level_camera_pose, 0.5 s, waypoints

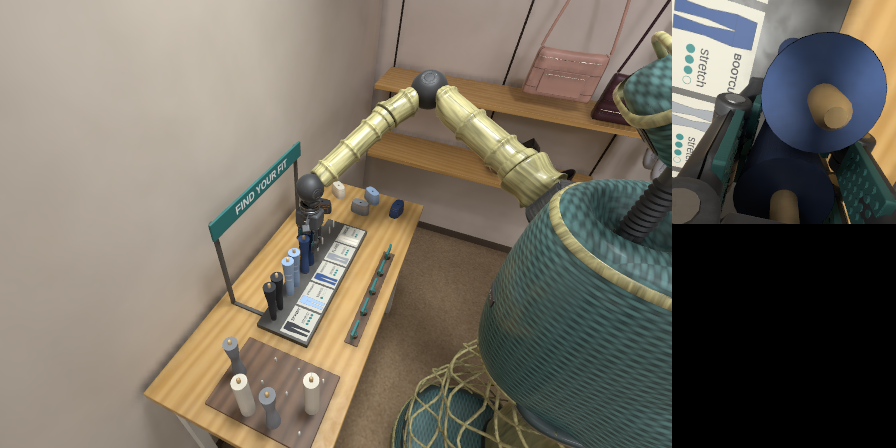R -61 847 839, -2 100 -3, -92 0 39, 34. Camera 963, 2 67 74, 100 -4 0
R485712460498600497408500539034

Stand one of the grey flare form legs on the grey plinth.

R485712460498600497408499539054
